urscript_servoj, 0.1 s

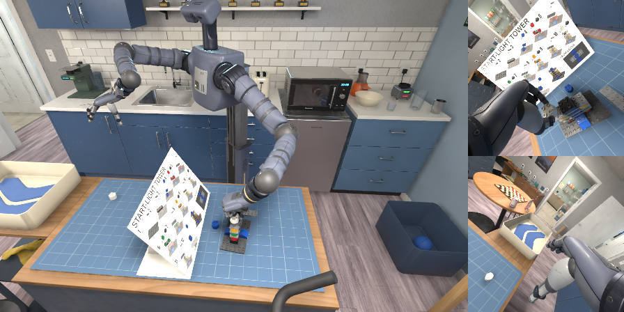R joints 104 7 -101 90 58 -100 111, 589 -2 372, 19 -11 -98, 85 -49 21, 96, tips 15 -12 123, 21 106 124, 4 106 125, -13 107 122, -28 104 102. L joints -21 59 35 76 95 -86 -79, 349 596 162, 0 1 -100, -66 75 0, 14, tips 15 -26 124, 15 -66 125, 7 -45 62, -10 -42 56, -22 -42 51. Torso joints 903. Base. Camera 678 1050 819, -48 -66 -57, -81 59 -1
servoj([1.8220, 0.1180, -1.7553, 1.5771, 1.0197, -1.7439, 1.9297]) # right
rq_move(0) # right
set_thumb([0.015, -0.012, 0.123]) # right
set_index([0.021, 0.106, 0.124]) # right
set_middle([0.004, 0.106, 0.125]) # right
set_ring([-0.013, 0.107, 0.122]) # right
set_little([-0.028, 0.104, 0.102]) # right
servoj([-0.3599, 1.0345, 0.6189, 1.3316, 1.6652, -1.4940, -1.3758]) # left
rq_move(218) # left
set_thumb([0.015, -0.026, 0.124]) # left
set_index([0.015, -0.066, 0.125]) # left
set_middle([0.007, -0.045, 0.062]) # left
set_ring([-0.010, -0.042, 0.056]) # left
set_little([-0.022, -0.042, 0.051]) # left
set_torso([0.903])
set_base([0.000, 0.000, 0.0000])

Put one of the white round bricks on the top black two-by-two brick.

servoj([-0.3480, 1.0151, 0.5968, 1.3154, 1.6589, -1.4765, -1.3905]) # left
rq_move(255) # left
set_thumb([0.020, -0.064, 0.108]) # left
set_index([0.022, -0.030, 0.108]) # left
set_ring([-0.011, -0.042, 0.056]) # left
set_little([-0.022, -0.041, 0.051]) # left
set_base([0.000, 0.000, -0.0004])
